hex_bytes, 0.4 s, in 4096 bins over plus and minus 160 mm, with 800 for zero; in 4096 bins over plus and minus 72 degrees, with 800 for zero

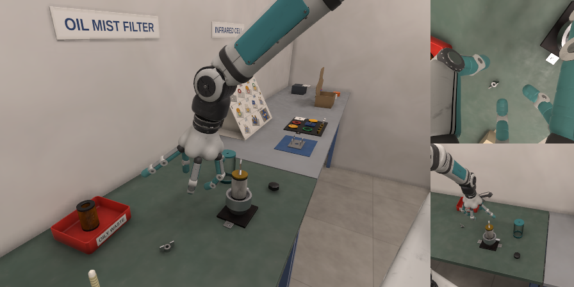R -53 331 533, -22 97 13, 53 23 -82, 62, tips 0 -39 147, 111 -36 131, 23 32 146, -23 32 146, -113 -36 129. Base. Camera 483, 0 40 91, 100 -1 0

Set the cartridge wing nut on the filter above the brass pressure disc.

555B05A6C8AE75C6AB9B9800800800800800800800800800800800800800800800800800800
